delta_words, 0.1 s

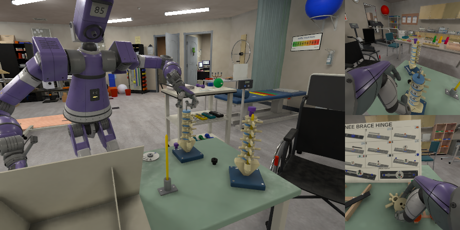R -490 447 564, 57 82 8, 15 0 -99, 22, tips 15 21 125, 15 72 125, 6 44 68, -10 40 60. L 65 242 933, -18 82 -54, -95 0 32, 27, tips 16 -17 107, 17 -76 107, 6 -44 74, -10 -40 66. Base. Camera 473, -1 28 96, 100 2 0

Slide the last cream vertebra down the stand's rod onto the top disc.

R up 10 close 15t501509498i501492499m500500497r500500498 L open 1t500500500i500501500m500500500r500500500 B500500500
